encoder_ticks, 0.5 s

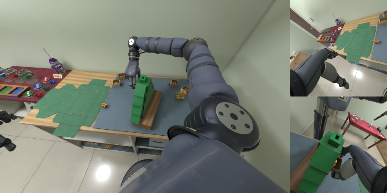R joints 96 55 -102 78 131 -97 -92, 475 -317 212, -16 -9 -98, -47 88 0, 57, tips 15 9 125, 24 82 126, 6 82 126, -10 43 57, -22 41 52. L joints 111 56 -90 130 75 -86 75, 460 180 332, 0 0 -100, -100 0 0, 96, tips 15 12 123, 21 -106 124, 4 -106 125, -13 -107 122, -28 -104 102. Torso joints 755. Base. Head -42 50. Camera 108 -52 622, 48 -43 -77, -67 -74 0
3144,2673,882,2934,3539,947,999,57,15,9,125,24,82,126,6,82,126,-10,43,57,-22,41,52,3316,2685,1023,3526,2902,1073,2896,96,15,12,123,21,-106,124,4,-106,125,-13,-107,122,-28,-104,102,755,0,0,2048,1572,2616

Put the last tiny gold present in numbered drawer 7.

3141,2661,884,2921,3540,947,999,59,15,10,125,24,84,126,6,84,126,-10,41,65,-21,39,59,3316,2685,1023,3525,2901,1073,2896,96,15,12,123,21,-106,124,4,-106,125,-13,-107,122,-28,-104,102,755,0,0,2048,1572,2616
